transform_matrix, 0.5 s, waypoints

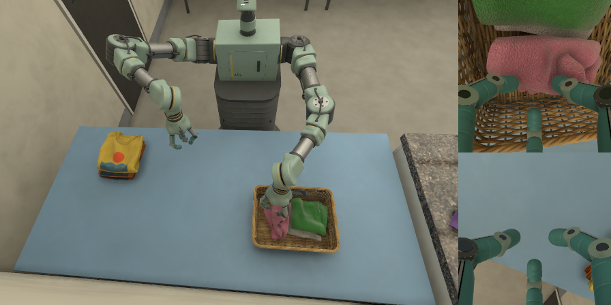R 476 -244 1009, 8 0 -100, 0 -100 0, 36, tips 0 -26 146, 23 13 146, -23 13 146. L 690 132 885, 15 -3 -99, 86 50 11, 41, tips 0 29 146, 25 -14 146, -25 -14 147. Base. Camera 986 37 1835, -49 -10 -87, -8 99 -7
right matrix: 0.997 0.001 0.083 0.476 0.001 -1.000 -0.002 -0.244 0.083 0.002 -0.997 1.009; gripper: 0.036; thumb: 0.000 -0.026 0.146; index: 0.023 0.013 0.146; middle: -0.023 0.013 0.146
left matrix: -0.492 0.857 0.152 0.690 0.864 0.502 -0.035 0.132 -0.106 0.114 -0.988 0.885; gripper: 0.041; thumb: 0.000 0.029 0.146; index: 0.025 -0.014 0.146; middle: -0.025 -0.014 0.147
base: 0.000 0.000 0.000

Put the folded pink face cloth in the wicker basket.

right matrix: 0.997 0.000 0.082 0.476 0.001 -1.000 -0.002 -0.244 0.082 0.002 -0.997 1.009
left matrix: -0.491 0.856 0.159 0.692 0.864 0.502 -0.037 0.132 -0.111 0.119 -0.987 0.858; middle: -0.025 -0.015 0.147
